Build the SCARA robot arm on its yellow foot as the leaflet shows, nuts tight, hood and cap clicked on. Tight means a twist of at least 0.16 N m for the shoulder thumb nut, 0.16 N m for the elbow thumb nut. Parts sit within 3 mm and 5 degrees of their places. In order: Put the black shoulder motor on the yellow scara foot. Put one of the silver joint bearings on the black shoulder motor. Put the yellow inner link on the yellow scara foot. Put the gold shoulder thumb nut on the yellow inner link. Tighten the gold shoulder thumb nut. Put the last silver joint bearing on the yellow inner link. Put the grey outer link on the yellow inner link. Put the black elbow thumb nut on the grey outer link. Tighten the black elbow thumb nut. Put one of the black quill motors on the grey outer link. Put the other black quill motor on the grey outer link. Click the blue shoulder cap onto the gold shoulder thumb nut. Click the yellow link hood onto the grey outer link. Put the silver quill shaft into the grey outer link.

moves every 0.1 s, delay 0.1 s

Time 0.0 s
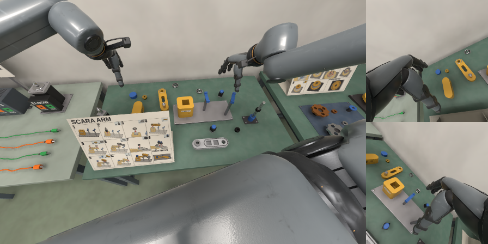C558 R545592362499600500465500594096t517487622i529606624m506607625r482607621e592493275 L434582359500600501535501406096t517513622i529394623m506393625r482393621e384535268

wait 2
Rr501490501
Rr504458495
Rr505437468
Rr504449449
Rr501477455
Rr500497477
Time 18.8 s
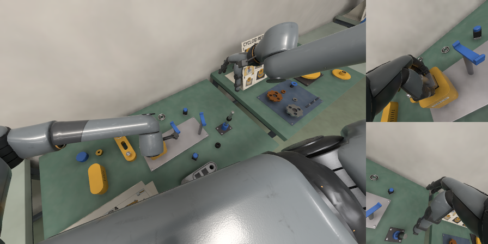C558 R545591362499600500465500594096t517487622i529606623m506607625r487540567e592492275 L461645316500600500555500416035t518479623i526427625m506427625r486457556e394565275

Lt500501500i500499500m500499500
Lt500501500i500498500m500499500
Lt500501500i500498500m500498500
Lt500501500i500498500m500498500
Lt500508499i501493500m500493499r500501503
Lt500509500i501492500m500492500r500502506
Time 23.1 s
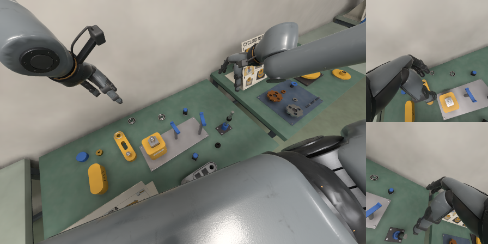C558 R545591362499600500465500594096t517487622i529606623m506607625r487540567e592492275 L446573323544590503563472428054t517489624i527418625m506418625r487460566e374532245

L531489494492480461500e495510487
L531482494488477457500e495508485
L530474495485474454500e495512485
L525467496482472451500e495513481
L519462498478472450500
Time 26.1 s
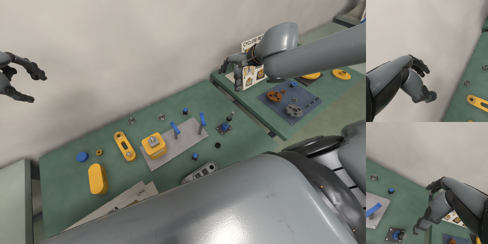C558 R545592362499600500465500594096t517487622i529606623m506607625r487540567e592492275 L393562318493598518503518402054t517489624i527418625m506418625r487460566e373557206

L496506482490497496500e501503498
L497504486492498497500e500502498
Re501500500 L498503490494499499500e500501500
L499502493496500499500e500501500
hold
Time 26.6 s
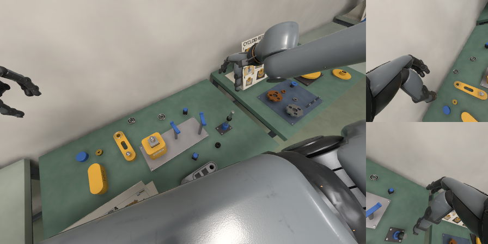C558 R545591362499600500465500594096t517487622i529606623m506607625r487540567e592492275 L391565308500600501509501400054t517489624i527418625m506418625r487460566e373558205

hold
hold
hold
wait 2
L500501500
hold
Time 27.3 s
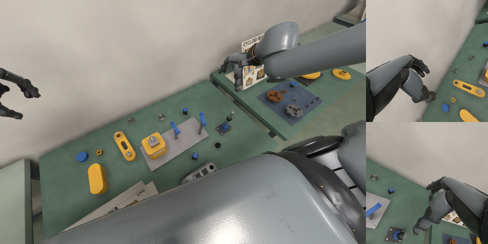C558 R545591362499600500465500594096t517487622i529606623m506607625r487540567e592492275 L391565307500600500509500400054t517489624i527418625m506418625r487460566e373558205

hold
hold
L503511506t500505500i500496500m500496500
L506523513500502500500t500507500i501493500m500493500
L509534520500503500500
L511541525500504500500
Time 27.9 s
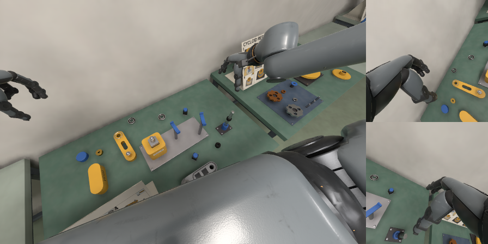C558 R545591362499600500465500594096t517487622i529606623m506607625r487540567e592492275 L392570310500600500507500400062t517492624i527414625m506414625r487460566e373558205

L512545527501504500500
L512546527501504500500
L512547526501505500500
L512546526501505500500
L513546526501504500500
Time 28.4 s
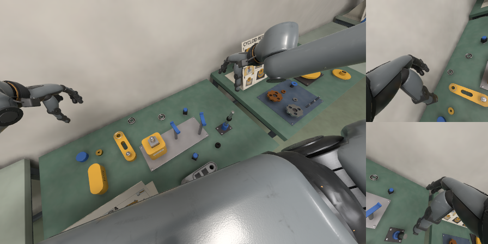C558 R545591362499600500465500594096t517487622i529606623m506607625r487540567e592492275 L398594324500600499500499400068t517495624i527411625m506411625r487460566e372563214

L513546527501504500500
L513546527501505500500
L513547527501505500500
L512546527501504500500
L512546527501504501500
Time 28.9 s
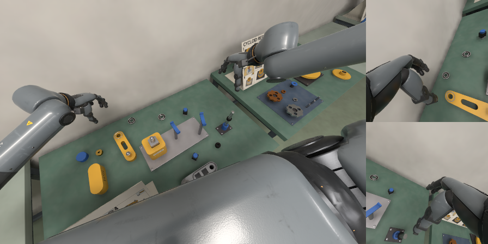C558 R545591362499600500465500594096t517487622i529606623m506607625r487540567e592492275 L405621339501600499491499400068t517495624i527411625m506411625r487460566e379581230

L512546526501504501500
L513546526501504500500
L513546527501504500500
L512546527501504500500
L512546526501504500500
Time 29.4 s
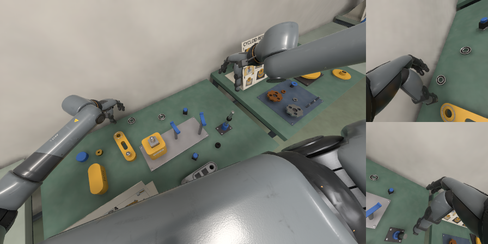C558 R545591362499600500465500594096t517487622i529606623m506607625r487540567e592492275 L410643352500600499484499401068t517495624i527411625m506411625r487460566e387590241

L511543524501504500500
L509536518501503500500
L506527511501502500500
L502514505
L500505501501501501500
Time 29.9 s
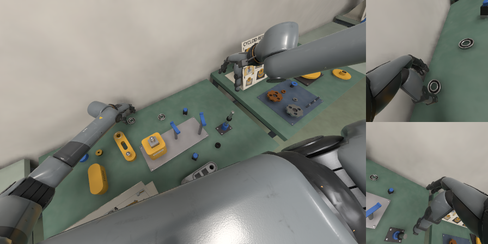C558 R545591362499600500465500594096t517487622i529606623m506607625r487540567e592492275 L415663362500600499478499403068t517495624i527411625m506411625r487460566e397595253

hold
hold
hold
L499501501t500495500i500504500m500505500
L497502501500500499500
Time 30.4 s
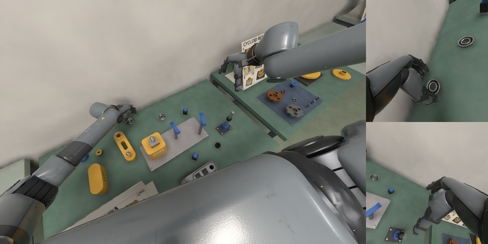C558 R545591362499600500465500594096t517487622i529606623m506607625r487540567e592492275 L415665363499600500477500403068t517495624i527411625m506411625r487460566e398595254

L497502502t500499500i500500499m500501500
L497503502t500491500i500504500m500504500r500500499
L499505501t499500500i500501500m500501500r500500501
L500506500t500493500i500505501m500504500r500500499
L500506500t500503500i500501500m500499500r500500501
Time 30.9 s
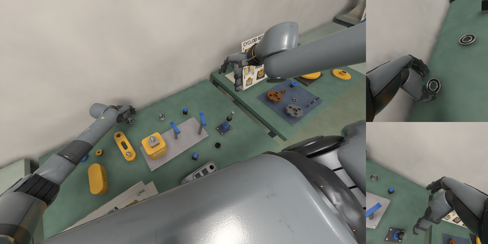C558 R545591362499600500465500594096t517487622i529606623m506607625r487540567e592492275 L414667364500600500477500403055t517488624i527416625m506417625r487460566e399595255

L500506500i500499500m500499500
L500505500i500499500
L500505500i500499500
L500506500
L500506500
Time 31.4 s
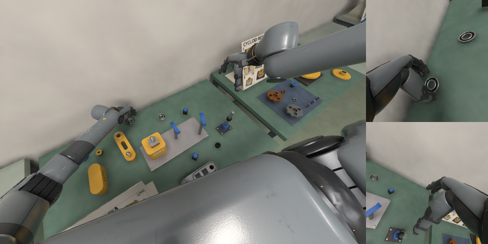C558 R545591362499600500465500594096t517487622i529606623m506607625r487540567e592492275 L414670364500600500477500403058t517490624i527416625m506416625r487460567e400596256

L500505500
L500505500
L500506499
L500506499
L500500500
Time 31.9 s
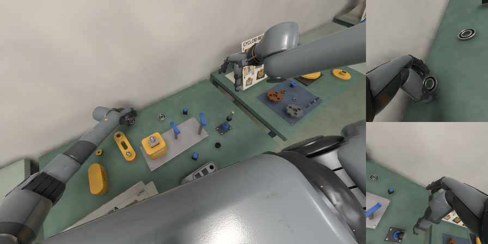C558 R545591362499600500465500594096t517487622i529606623m506607625r487540567e592492275 L414672364500600500477500403058t517491624i527416625m506416625r487460567e401597256

hold
L500500500
hold
hold
hold
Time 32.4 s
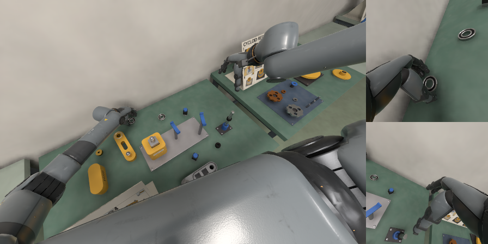C558 R545591362499600500465500594096t517487622i529606623m506607625r487540567e592492275 L414672364500600500477500403059t517491624i527416625m506416625r487460567e401597256

Lt500497500i500503500m500503500
Lt500495500i500505500m500505500
Lm500505500
Lt500496500i500505500m500505500
Lt500496500i500505500m500505500
Lt500496500i500505500m500505500
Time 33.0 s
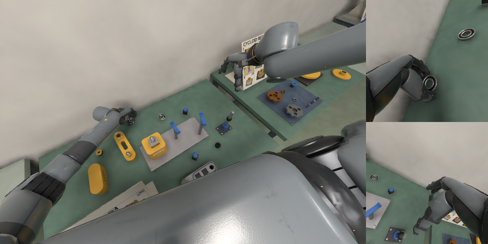C558 R545591362499600500465500594096t517487622i529606623m506607625r487540567e592492275 L414672364500600500477500403050t517487624i526421625m506421625r487460567e401597256

Lt500496500i499505500m500505500
Lt500495500i499506500m500505500
Lt500499500i500501500m500501500
Lt500493499i500502499m500502499r500500499
Lt501487498i500505499m500504498r500500497
Lt501484498i499507499m500506498
L500499500r500500497
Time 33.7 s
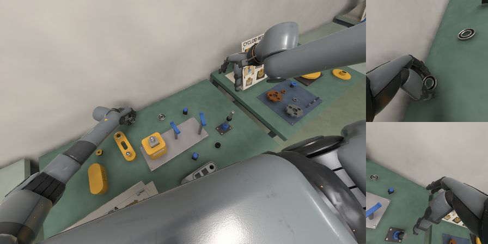C558 R545591362499600500465500594096t517487622i529606623m506607625r487540567e592492275 L414672364500600500477500403041t517484624i526426625m506427624r487460565e401597256

L500491500500502500500t501484497i499509498m500508498r500500497
L500480500500505500500r500500497
L500466499500509500500r500500497
L502457497500513500500
L506452494500516500500t502484498r500500497
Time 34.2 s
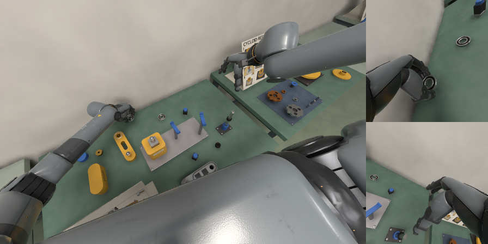C558 R545591362499600500465500594096t517487622i529606623m506607625r487540567e592492275 L414662363500600500468500405040t516484623i526427625m506427624r487460561e397594255

L511451489500517499500
L517455483500517499500
L522460477499516500500r500499499
L527466472499516500500
L531473468500517499500
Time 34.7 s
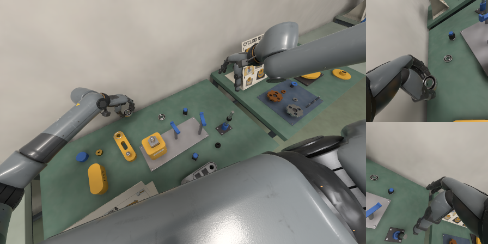C558 R545591362499600500465500594096t517487622i529606623m506607625r487540567e592492275 L423639355500600500441500419040t517484624i526427624m506427624r487459558e387584251

L534481465500517499500r500499499
L535485464499517500500
L535488464499517500500e493493492
L536489464499516500500
L536489463499516499500
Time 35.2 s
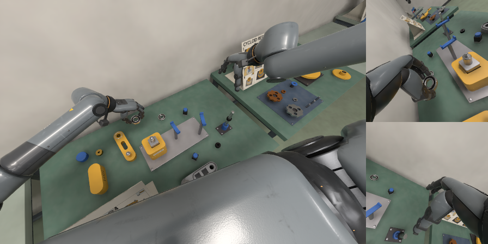C558 R545591362499600500465500594096t517487622i529606623m506607625r487540567e592492275 L443629335500600500418500443040t517484624i526427624m506427624r487458557e381580244

L536489463499517499500
L535489464499517500500
L532490467500515500500
L524498476500512499500
L515505485499508499500
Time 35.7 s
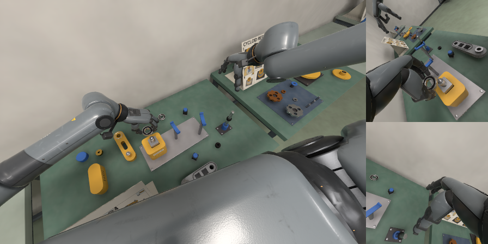C558 R545591362499600500465500594096t517487622i529606623m506607625r487540567e591492275 L459625318500600500405500468040t517484624i526427624m506427624r487458557e381580242

L507506493499504500500
L502502498
hold
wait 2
L499501500
L498503499
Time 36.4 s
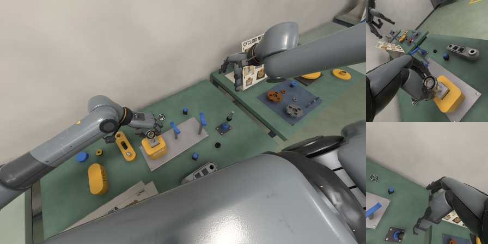C558 R545591362499600500465500594096t517487622i529606623m506607625r487540567e592492275 L461627316500600499404500471040t517484624i526427624m506427624r487458557e381581243

L498504498499500501500
L499505498
L500505499
L500505500
L500505500
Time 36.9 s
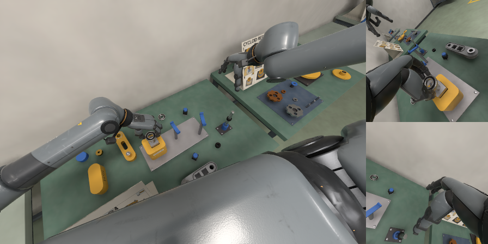C558 R545591362499600500465500594096t517487622i529606623m506607625r487540567e592492275 L461629315499600499404499471040t517484624i526427624m506427624r487458557e382581242

L500506500
L500506500
L500505500
L500505500
L500506500
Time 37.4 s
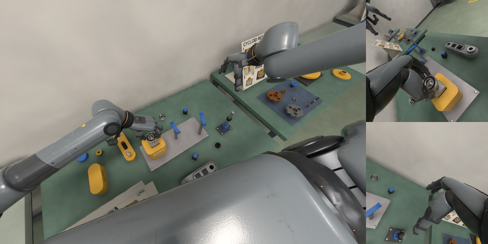C558 R545591362499600500465500594096t517487622i529606623m506607625r487540567e592492275 L461632315499600499404499471040t517484624i526427624m506427624r487458557e382583242

L500506499
L500505499
L500505500
L500505500
L500505500
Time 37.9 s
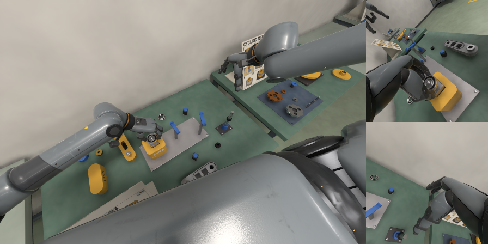C558 R545591362499600500465500594096t517487622i529606623m506607625r487540567e592492275 L461635315499600498404499471040t517484624i526427624m506427624r487458557e383584242

L500505500
L500506500
L500506500
L500505500
L500505499
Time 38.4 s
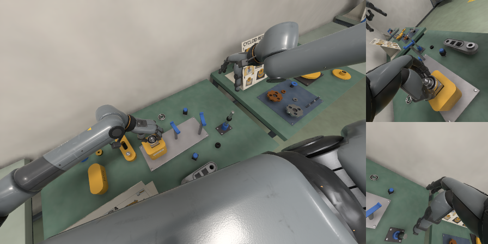C558 R545591362499600500465500594096t517487622i529606623m506607625r487540567e592492275 L460638315499600499404499471040t517484624i526427624m506427624r487458557e383585241

L500506499
L500506500
L500505500
L499505500501500500500
L500500500500500500500
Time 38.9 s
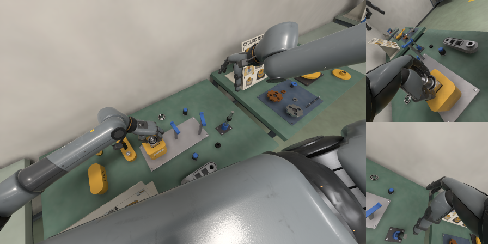C558 R545591362499600500465500594096t517487622i529606623m506607625r487540567e592492275 L461641315499600499404499471040t517484624i526428624m506428624r487458557e384586241

hold
hold
hold
hold
hold
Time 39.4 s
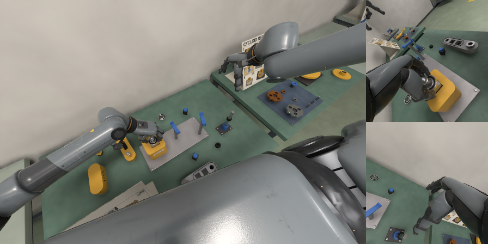C558 R545591362499600500465500594096t517487622i529606623m506607625r487540567e592492275 L461641315499600499404499471040t517484624i526428624m506428624r487458557e384586241

hold
Lt501487498i500506499m500506499r500499500
L500501500t500495500i500502500m500502500
Lt500501500i500499500m500499500r500501500
L500499500t500501500i500499500m500499500r500501500
L500495500t500501500i500498500m500498500
L499489501t500502500i500498500m500498500
L498479501t500505500i501494500m500494500r500500501
L495473504500498500500t500509500i501489500m500488500r500501505
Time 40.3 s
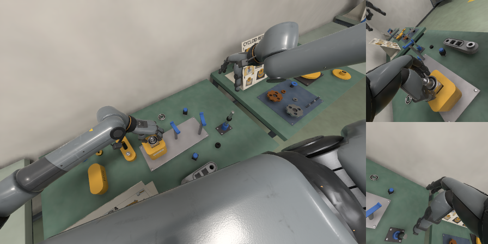C558 R545591362499600500465500594096t517487622i529606623m506607625r487540567e592492275 L461639315499600499404499471045t517487624i526425625m506425625r487459557e383585241

L482480516500496500500t500513500i501485500m500484500r500502506
L467492528500494500500t500509500i501488500r500501506
L457499532500492500500m500493500r500500505
L453500528500492500500i500497500
L451500513501492500500r500500502
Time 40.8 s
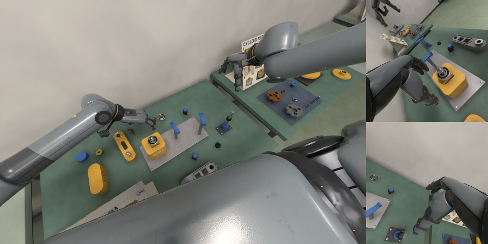C558 R545591362499600500465500594096t517487622i529606623m506607625r487540567e591492275 L448631325499600499407499463075t516500624i528408625m506408625r487460564e381580243

L450501496501492500500r500500501
L452506482501492500500
L457514476500492500500
L467529478500492500500
L477542485500493500500
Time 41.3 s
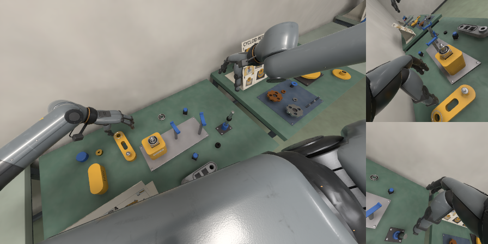C558 R545591362499600500465500594096t517487622i529606623m506607625r487540567e592492275 L423634323500600500413500450077t516500624i528407625m506407625r487460566e376574229

L487550491500493500500
L495550496500493501500
L499542498500494501500
L500530499500495500500
L500516500
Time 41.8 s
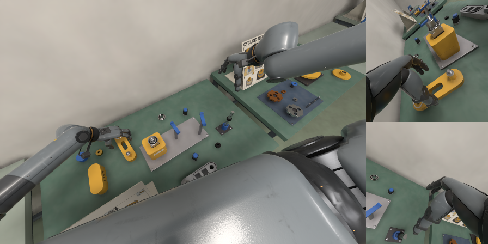C558 R545591362499600500465500594096t517487622i529606623m506607625r487540567e592492275 L416657318500600500420500439077t516500624i528407625m506407625r487460566e379581223

L501505500
hold
hold
hold
L498510501t500496500i500505500m500505500
